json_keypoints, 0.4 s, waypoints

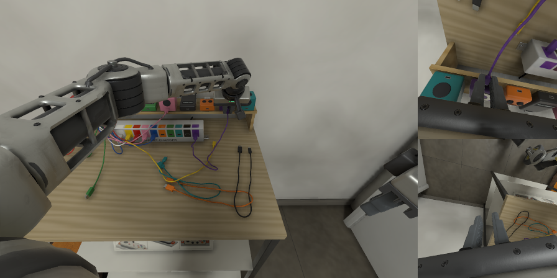R 392 -167 194, 11 14 -98, -78 63 0, 19. L 666 214 128, 45 22 -87, -43 90 1, 11. Base. Head 25 42. Camera 115 35 503, 67 31 -67, 42 -91 0
{"right": {"points": [378.4, -183.8, 312.1, 406.8, -179.3, 194.0, 376.6, -155.0, 194.0]}, "left": {"points": [612.3, 187.6, 232.4, 659.4, 227.8, 128.5, 672.6, 200.0, 128.3]}, "base": [0.0, 0.0, 0.000], "head": [0.435, 0.734]}

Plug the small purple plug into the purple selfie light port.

{"right": {"points": [378.8, -183.7, 312.0, 407.2, -179.3, 193.8, 377.0, -154.9, 193.9]}, "left": {"points": [626.5, 194.0, 231.4, 676.0, 230.0, 127.7, 684.7, 212.0, 127.6]}, "base": [-0.3, -0.1, 0.000]}
